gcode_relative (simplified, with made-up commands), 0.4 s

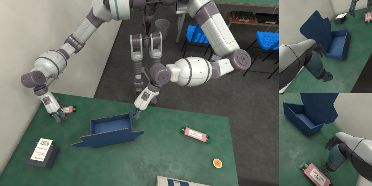R 477 -633 102, 0 1 -100, 95 31 0, 78, tips 21 9 153, 30 108 155, 6 108 155. L 566 -142 170, 1 1 -100, -70 71 0, 83, tips 21 -4 153, 30 -108 155, 6 -108 155. Base. Camera 897 -195 930, -50 6 -86, 15 99 -2

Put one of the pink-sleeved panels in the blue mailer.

T1 G91 G1 X-46.1 Y-38.6 Z-26.1 A-0.1 B0.0 C-13.8 S65.9
T1 M100 (thumb) 0.6 8.7 -0.5
T1 M100 (index) 0.0 -7.1 0.0
T1 M100 (middle) 0.0 -4.4 -0.5
T2 G91 G1 X0.0 Y0.0 Z0.0 A0.0 B0.0 C0.0 S51.3
T2 M100 (thumb) 0.0 -13.3 -0.1
T2 M100 (index) -0.1 13.2 0.0
T2 M100 (middle) 0.1 14.1 0.1
